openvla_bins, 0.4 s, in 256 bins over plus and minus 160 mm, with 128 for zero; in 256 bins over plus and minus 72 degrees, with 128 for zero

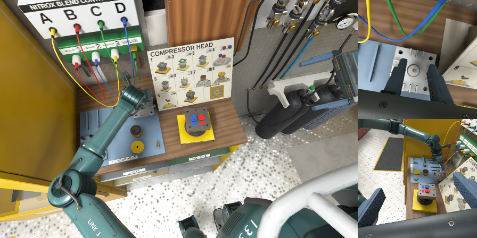R 348 -89 497, -95 24 20, -22 -97 11, 110. L -166 -88 803, -10 -9 99, 98 -19 9, 33. Base. Camera 807, 0 -42 -91

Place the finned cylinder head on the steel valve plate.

128 128 128 128 128 128 255 128 139 151 127 127 127 78 128 128 128
